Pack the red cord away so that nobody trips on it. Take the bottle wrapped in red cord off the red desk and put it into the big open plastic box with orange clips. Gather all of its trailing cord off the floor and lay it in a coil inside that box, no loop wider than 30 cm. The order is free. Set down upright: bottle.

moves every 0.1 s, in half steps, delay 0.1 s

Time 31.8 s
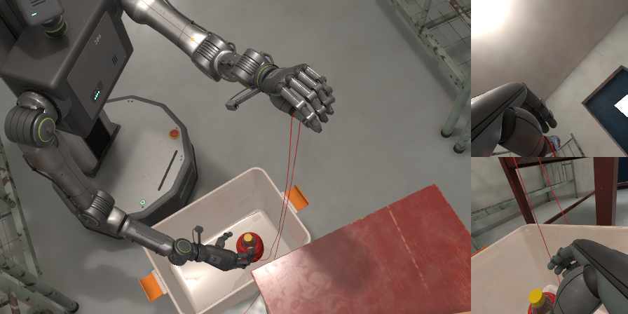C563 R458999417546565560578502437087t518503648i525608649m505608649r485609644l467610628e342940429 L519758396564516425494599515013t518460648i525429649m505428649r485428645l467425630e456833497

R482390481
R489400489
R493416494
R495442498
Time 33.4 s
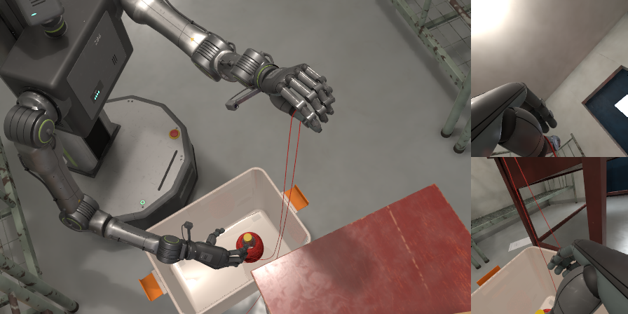C563 R455985412546565560578502437087t518503648i525608649m505608649r485609644l467610628e330940426 L519758396564516425493599515013t518460648i525429649m505428649r485428645l467425630e456833497

hold
hold
hold
hold
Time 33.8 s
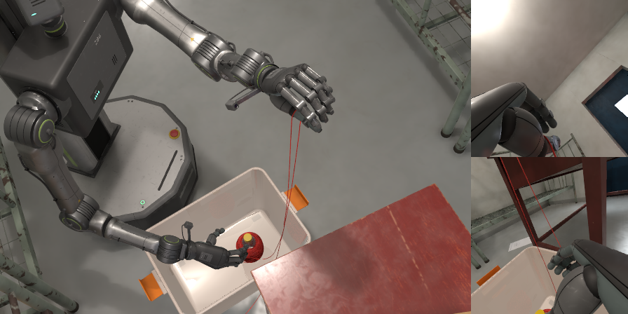C563 R455985412546565560578502437087t518503648i525608649m505608649r485609644l467610628e330940426 L519758396564516425493599515013t518460648i525429649m505428649r485428645l467425630e456833497

hold
hold
hold
hold
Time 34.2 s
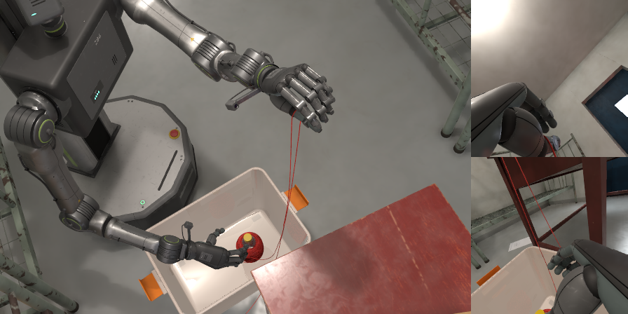C563 R455985412546565560578502437087t518503648i525608649m505608649r485609644l467610628e330940426 L519758396564516425493599515013t518460648i525429649m505428649r485428645l467425630e456833497

hold
hold
hold
hold
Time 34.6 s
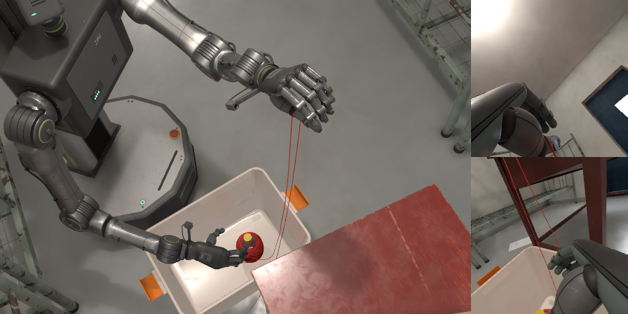C563 R455985412546565560578502437087t518503648i525608649m505608649r485609644l467610628e330940426 L519758396564516425493599515013t518460648i525429649m505428649r485428645l467425630e456833497

hold
hold
hold
hold
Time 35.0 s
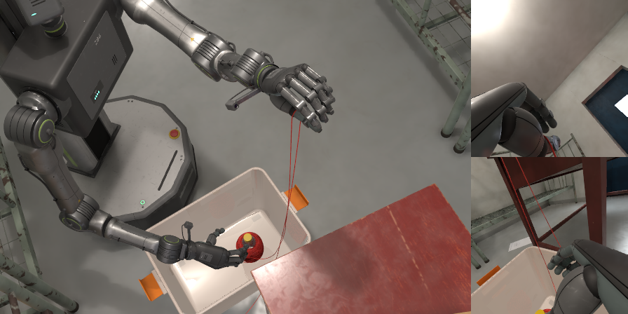C563 R455985412546565560578502437087t518503648i525608649m505608649r485609644l467610628e330940426 L519758396564516425493599515013t518460648i525429649m505428649r485428645l467425630e456833497

hold
hold
hold
hold
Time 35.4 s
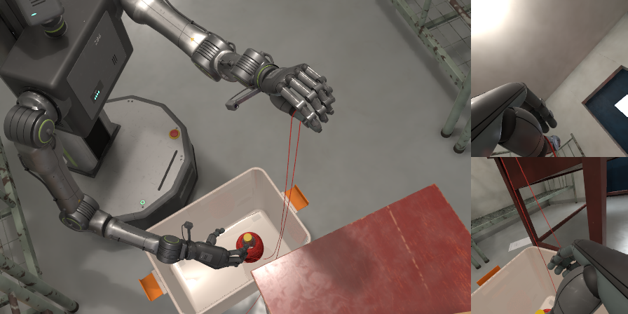C563 R455985412546565560578502437087t518503648i525608649m505608649r485609644l467610628e330940426 L519758396564516425493599515013t518460648i525429649m505428649r485428645l467425630e456833497

hold
hold
hold
hold
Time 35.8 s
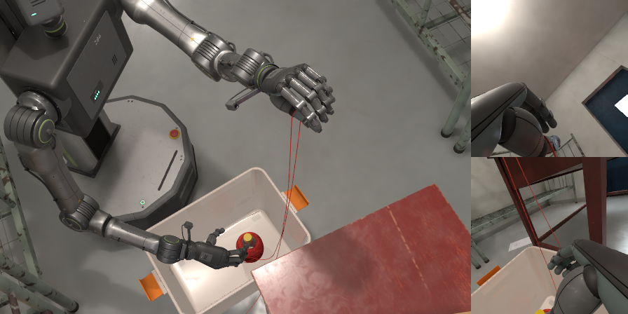C563 R455985412546565560578502437087t518503648i525608649m505608649r485609644l467610628e330940426 L519758396564516425493599515013t518460648i525429649m505428649r485428645l467425630e456833497

hold
hold
Rt500499500i499502501m500495499r500499500
Rt500494501i497507501m500477490r500483498l501494502
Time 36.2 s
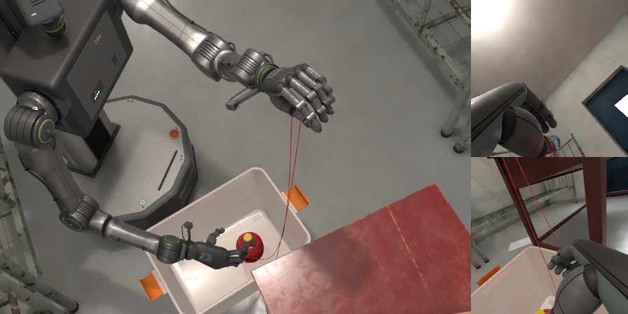C563 R455985412546565560578502437087t518503648i525608649m505608649r485609644l467610628e330940426 L519758396564516425493599515013t518460648i525429649m505428649r485428645l467425630e456833497

Rt500488500i495512500m501452468r501452479l505463500
Rt500487499i494512498m502454452r502444450l508438477
Rt500491498m501474454r502465443l506448448
Rm500494477r501489465l501479451
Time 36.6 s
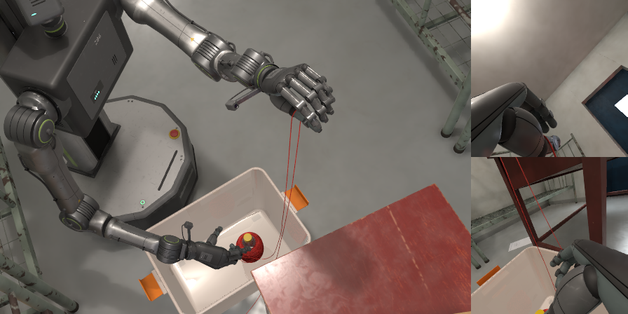C563 R455985412546565560578502437081t518492648i521621649m506560615r486558618l473567625e330940426 L519758396564516425493599515013t518460648i525429649m505428649r485428645l467425630e456833497

Rm501499490l500500470
Rr501500497l500503490
Rr501500497l501501496
R500492500t500504501i500498500r500501496l501500498 L496498501
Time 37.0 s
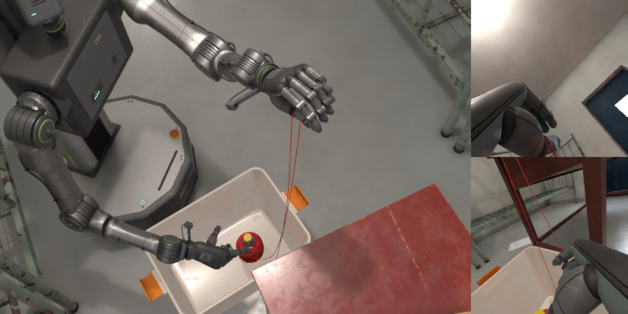C563 R455985412546565560578502437083t518487647i518624648m507552589r488547583l474546573e330940426 L519758396564516425493599515013t518460648i525429649m505428649r485428645l467425630e456833497

R501468497502506499500t500508501i500495501 L489494498498506501500
R504440492502512499500t500510501i500493501l500500499 L479492491498514501500
R507406489501518497500t500510500i500491501r500500499 L471488485496522501500
R510384486501524497500t500510500i500490501 L465484481496526501500
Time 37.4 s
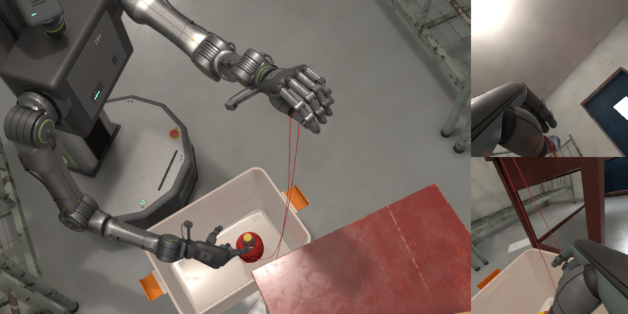C563 R455981411548564560576503435072t518496648i518619649m507552589r488548579l475546571e329940426 L518758395562516423494599515013t518460648i525429649m505428649r485428645l467425630e456833497

R510368486501526497500t500510500i500490500 L459482477497530503500
R511362485501528497500t500511500i500490500 L459482475495530504500
R511362485502528495500t500511500i500490500 L457482476495530504500
R511366485502528495500t500510500i500490500 L462484478494530502500
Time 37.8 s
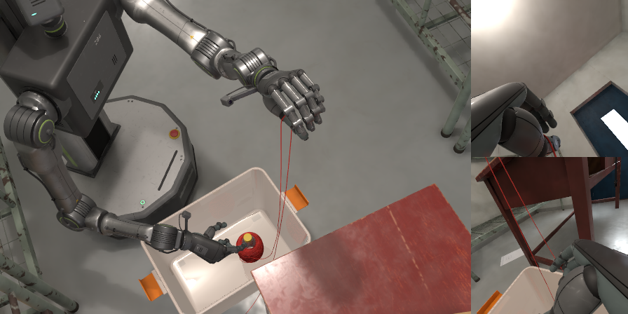C563 R457961409557564553567502425052t518509648i518605649m507552589r488548579l474546571e328940426 L511755391549515414495599514013t518460648i525429649m505428649r485428645l467425630e456830497

R511374485502526495500t500509500i500490500 L463484480496528501500
R514378486500524496500t500509500i500490500 L463484482496528501500
R514384486500524496500t500509500i500490500 L463486482497526503500
R515386488501524497500t500504499i500493499m500500499 L463486482495526504500
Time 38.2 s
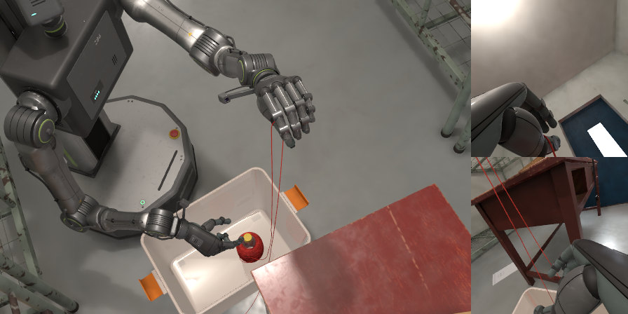C563 R459940405566561544555502416033t518521648i518592650m507552589r488548579l474546571e332939425 L505753386534514407496599513013t518460648i525429649m505428649r485428645l467425630e456826496

R515386488501524497500t500498500i500499500m500499500 L463484482495526504500
R517378487501524497500t501500500i499498500 L465486481494526502500
R518370485500526496500t500505499i500495499 L466484483496524501500
R522362483500526496500t501518496i502483496m500500497r500500497l501501497 L469486486496522501500
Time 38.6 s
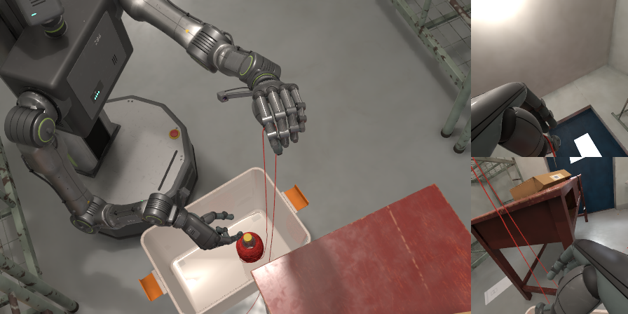C563 R462922402572560535542502409027t518524648i518586649m507551588r488548579l474546571e342938423 L499751381520512403495599511013t518460648i525429649m505428649r485428645l467425630e454820495

R522360485500528496500t500501500i500499500m500501500r501500500l501500500 L472486489496518501500
R524360485499528496500i499506501r500500501l500500501 L479490495
R524360485499530496500i499508502 L487494500498506501500
R526360484499530496500
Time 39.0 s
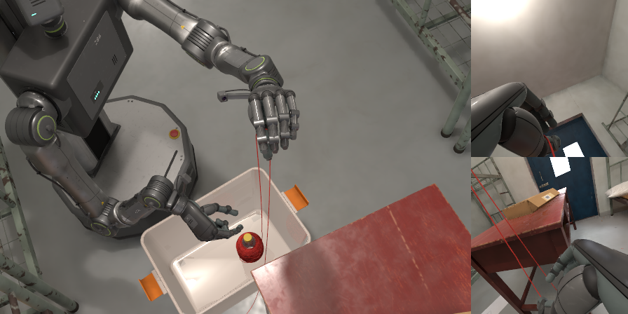C563 R466900399578558523528501404019t518530647i518581649m508552588r489548578l475546570e359933418 L495750378509510401496599510013t518460648i525429649m505428649r485428645l467425630e452814494

R527362486500528496500
R525370486501526497500
R523380487499524498500
R519396489499522498500
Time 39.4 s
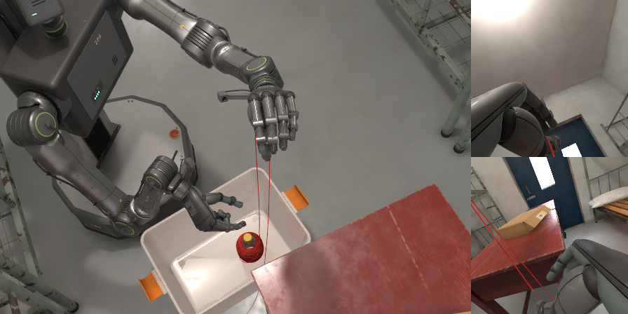C563 R470878395583555510512501401023t518527648i518584649m507552588r488548579l474547571e381923415 L494750378508510401496599510013t518460648i525429649m505428649r485428645l467425630e452813494

R518410491499520498500
R513436495
hold
L494498507
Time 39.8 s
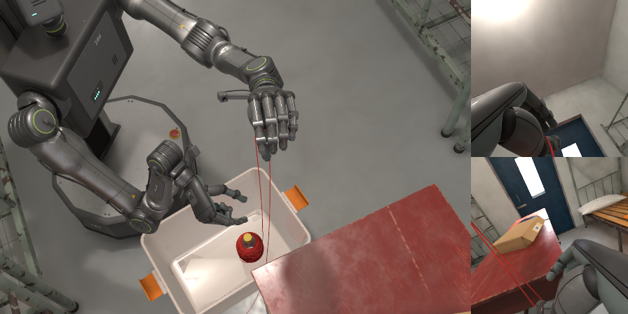C563 R473863392584555501501501400023t518527648i518584649m507552588r488548579l474547571e395912413 L494750378508510401496599510013t518460648i525429649m505428649r485428645l467425630e452813494

hold
hold
hold
hold
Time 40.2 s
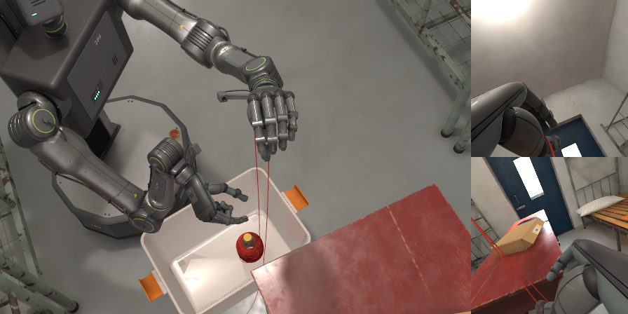C563 R473861392584555500500501400023t518527648i518584649m507552588r488548579l474547571e397910412 L494749378508510401496599510013t518460648i525429649m505428649r485428645l467425630e452813494

hold
R497498503 L495498508
L493498511
hold
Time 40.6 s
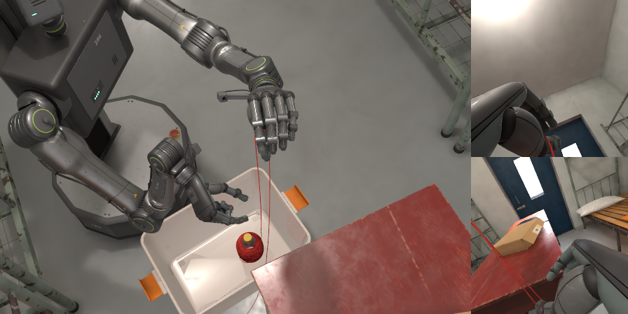C563 R474861392584555500500501400023t518527648i518584649m507552588r488548579l474547571e397910413 L494750378508510401496599510013t518460648i525429649m505428649r485428645l467425630e452813494

hold
hold
hold
hold
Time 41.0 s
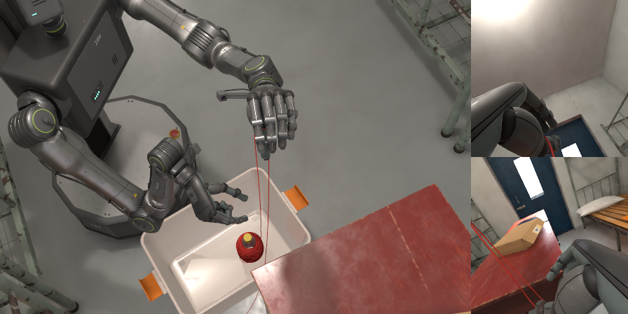C563 R473861392584555500500501400023t518527648i518584649m507552588r488548579l474547571e397910413 L494749379508510401496599510013t518460648i525429649m505428649r485428645l467425630e452814494

hold
hold
L496498506
hold
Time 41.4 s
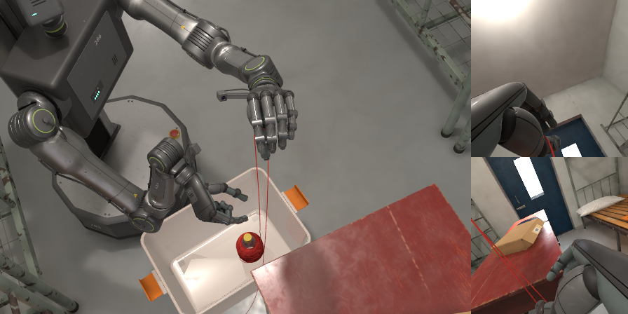C563 R473861392584555500500501400023t518527648i518584649m507552588r488548579l474547571e397910413 L494749379508510401496599510013t518460648i525429649m505428649r485428645l467425630e452814494

hold
hold
hold
hold
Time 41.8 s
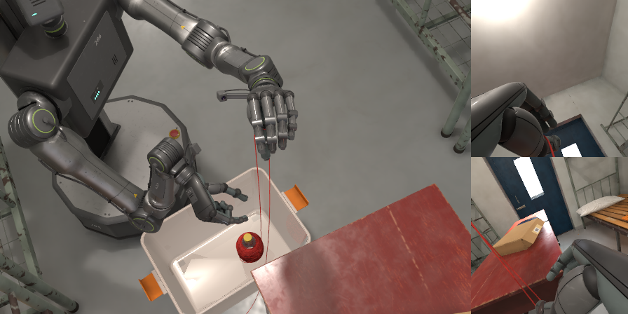C563 R473861392584555500500501400023t518527648i518584649m507552588r488548579l474547571e397910413 L494749378508510401496599510013t518460648i525429649m505428649r485428645l467425630e452814494

hold
hold
hold
hold
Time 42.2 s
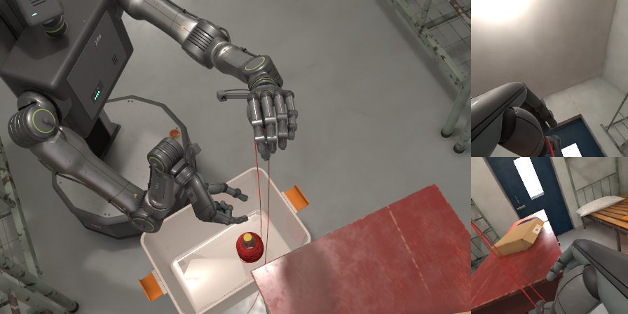C563 R473861392584555500500501400023t518527648i518584649m507552588r488548579l474547571e397910413 L494749378508510401496599510013t518460648i525429649m505428649r485428645l467425630e452814494

hold
hold
hold
hold
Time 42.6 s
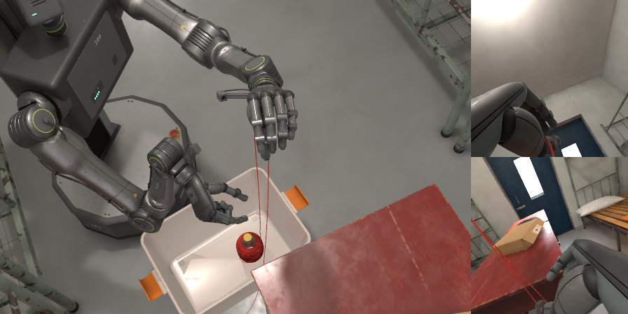C563 R473861392584555500500501400023t518527648i518584649m507552588r488548579l474547571e397910413 L494749378508510401496599510013t518460648i525429649m505428649r485428645l467425630e452814494

hold
hold
hold
hold
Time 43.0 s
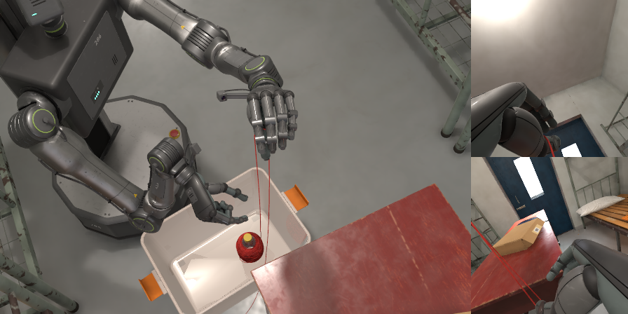C563 R473861392584555500500501400023t518527648i518584649m507552588r488548579l474547571e397910413 L494749378508510401496599510013t518460648i525429649m505428649r485428645l467425630e452814494

hold
R519496510t500503500i500497500
R540496515t500505500i500495500
R556496518i500495500
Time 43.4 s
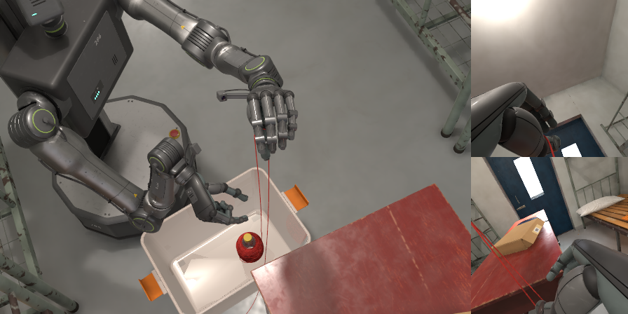C563 R474861392584555500500501400022t518528648i518583649m507552588r488548579l474547571e397910413 L494749378508510401496599510013t518460648i525429649m505428649r485428645l467425630e452814494

R558496517t500504500i500495500
R541498512t500503500i500495500
R522498507t500503500i500495500
Rt500504500i500494500
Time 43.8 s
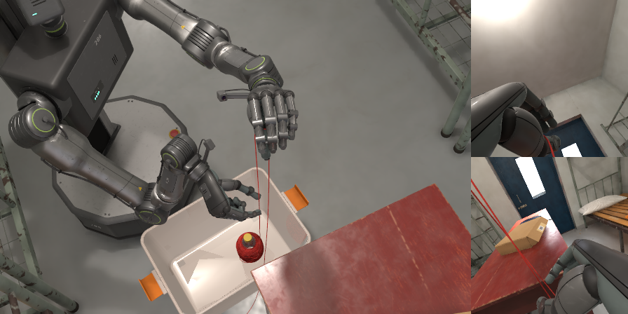C563 R483861395584555500500501400013t518533648i519577650m507552588r488548579l474547571e402909419 L494750379508510401496599510013t518460648i525429649m505428649r485428645l467425630e452814494

Ri500494500
Rt499504500i500494500
Rt500504500i501494500
Rt500504500i501494500
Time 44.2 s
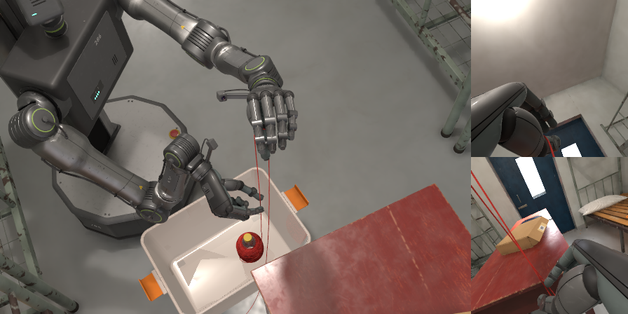C563 R484861395584555500500501400005t518538648i519569650m507552588r488548579l474547571e402909419 L494749378508510401496599510013t518460648i525429649m505428649r485428645l467425630e452814494

Rt500504500i501494500
Rt500504500i501495499
Rt499504500i500497499
Rt500504500i500498500
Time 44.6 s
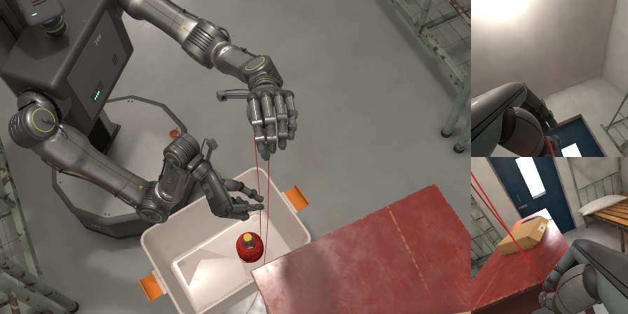C563 R484861395584555500500501400000t518543648i520562650m507552588r488548579l474547571e402909419 L494749378508510401496599510013t518460648i525429649m505428649r485428645l467425630e452814494

R500498504t500505500i500496499
R501498515502496499500t500505500
R504500528504490500500t500506500
R508504550508482499500t500507500
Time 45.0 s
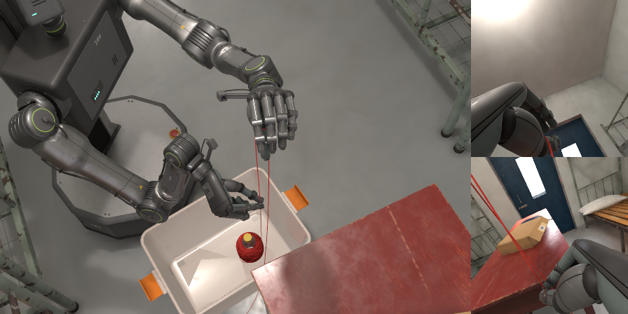C563 R484861395584555501500501400000t518546649i520562650m507552588r488548579l474547571e402909420 L494749378508510401496599510013t518460648i525429649m505428649r485428645l467425630e452814494

R511508569511474500500t500508499
R513510581513470501500t501514495i502487496m500500499r500500498l501500499 Lt500500499
R515510580512470504500t503526489i505474489m500500496r500500496l501500497
R509506559510478503500t504535482i507465482
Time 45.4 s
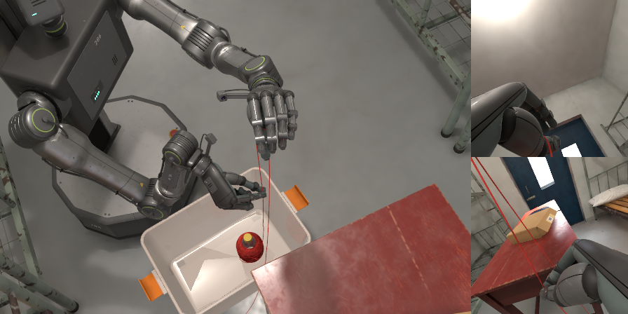C563 R486862405583554514512506401000t518550649i520562650m507552588r488548578l475547571e403909423 L494749378508510401496599510013t518460648i525429649m505428649r485428645l467425630e452814494

Rt504535483m500500496r500500496l501501497
Rm500500496r500500497l501501497
R500498504m500500496r500500497l501501497
R499498503500498500500m500500496r500501497l500500497
